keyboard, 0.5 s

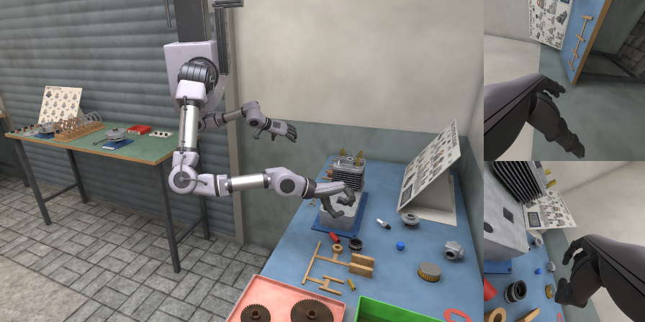R 300 564 817, 58 74 -32, 80 -45 40, 14, tips 15 26 108, 23 67 110, 5 43 74, -11 40 66, -27 37 59. L 187 597 1547, 30 74 60, -93 9 36, 96, tips 15 12 123, 26 -105 124, 5 -106 125, -16 -106 122, -40 -102 103. Base. Camera 707, -2 42 91, 100 6 0

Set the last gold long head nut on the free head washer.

R> a11 f46 s74 i13 e12 j11
